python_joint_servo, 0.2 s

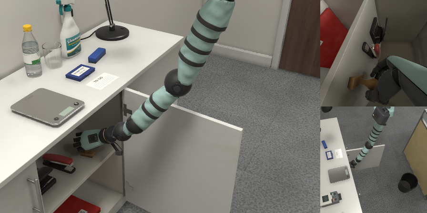R joints 45 14 33 12 12 -55, 297 -424 458, -18 -76 -62, 97 -23 -1, 36, tips 15 21 124, 23 72 126, 5 72 125, -13 73 122, -34 73 109. Torso joints 160. Base. Camera 939 874 1575, -53 -66 -54, -79 61 2
arm.servo_j([0.793, 0.240, 0.571, 0.215, 0.217, -0.957])
arm.gripper.move(0.036)
arm.move_thumb(0.015, 0.021, 0.124)
arm.move_index(0.023, 0.072, 0.126)
arm.move_middle(0.005, 0.072, 0.125)
arm.move_ring(-0.013, 0.073, 0.122)
arm.move_little(-0.034, 0.073, 0.109)
torso.move(0.160)
base.move(0.000, 0.000, 0.000)

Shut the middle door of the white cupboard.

arm.servo_j([0.759, 0.178, 0.708, 0.238, 0.133, -0.967])
arm.gripper.move(0.048)
arm.move_thumb(0.015, 0.015, 0.124)
arm.move_index(0.024, 0.078, 0.126)
arm.move_middle(0.005, 0.079, 0.125)
arm.move_ring(-0.014, 0.078, 0.122)
arm.move_little(-0.035, 0.079, 0.109)
